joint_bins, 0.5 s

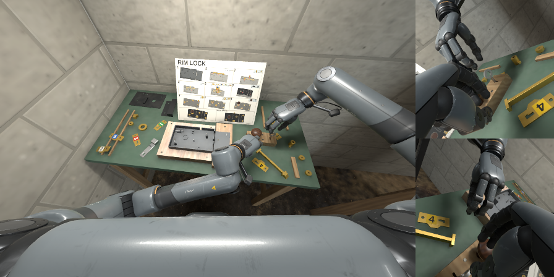R joints 28 74 -28 100 119 -83 -81, 481 -299 971, -1 8 -100, -24 97 8, 31, tips 17 23 123, 26 70 124, 6 70 125, -13 40 67. L joints 18 14 -70 112 -13 -55 39, 397 -187 927, 26 -26 -93, -62 69 -36, 15, tips 19 -48 120, 27 -80 124, 6 -80 124, -13 -38 60. Torso joints 710. Base. Camera 121 -1 1451, 55 -1 -84, -1 -100 0

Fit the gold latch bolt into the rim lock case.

137 127 124 131 115 133 148 81 128 128 128 128 128 128 128 128 128 128 128 128 132 83 111 68 97 163 145 43 128 128 128 128 128 128 128 128 128 128 128 128 129 128 128 128
